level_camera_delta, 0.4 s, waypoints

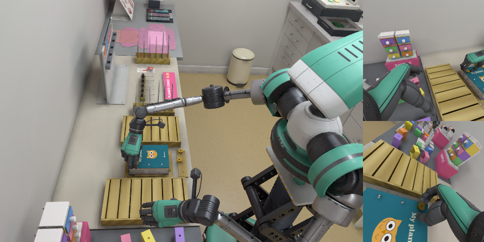R -116 965 821, 0 100 1, -22 1 -98, 28, tips 15 26 125, 24 68 125, 7 68 126, -10 40 66, -21 39 59. L 6 830 526, -10 83 55, 99 1 16, 96, tips 15 12 123, 21 -106 124, 4 -106 125, -13 -107 122, -28 -104 102. Base. Camera 1001, 6 65 75, 100 -9 0

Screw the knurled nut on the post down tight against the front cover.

R500500499500482500501t500499500i500500500m500500500r500500500l500500500 L500500500500500500500 B500500500
